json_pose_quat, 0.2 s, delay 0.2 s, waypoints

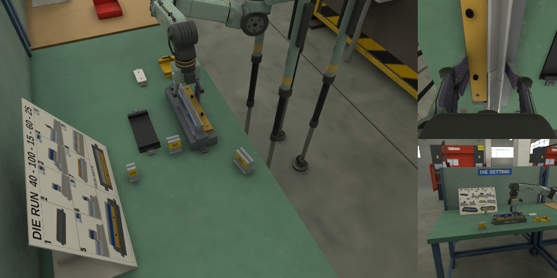R 602 274 68, 0 0 -100, 100 0 0, 64. Base. Camera 845 1094 824, -24 -62 -75, -93 37 0
{"arm": {"position": [0.602, 0.274, 0.068], "rotation": [0.001, 0.706, 0.708, -0.001], "gripper": 0.064}, "base": [0.000, 0.000, 0.000]}

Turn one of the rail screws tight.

{"arm": {"position": [0.613, 0.253, 0.069], "rotation": [0.000, 0.713, 0.702, 0.000]}, "base": [0.000, -0.001, 0.000]}
